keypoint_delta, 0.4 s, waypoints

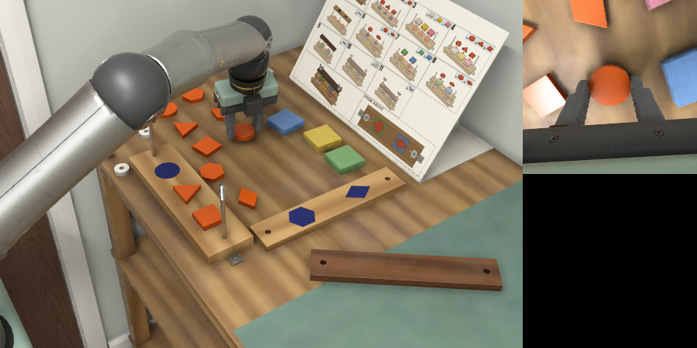R -37 820 1099, -7 98 16, 92 0 38, 45. Camera 1662, 0 65 76, 100 0 0

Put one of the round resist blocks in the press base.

R465461467511501505493501496
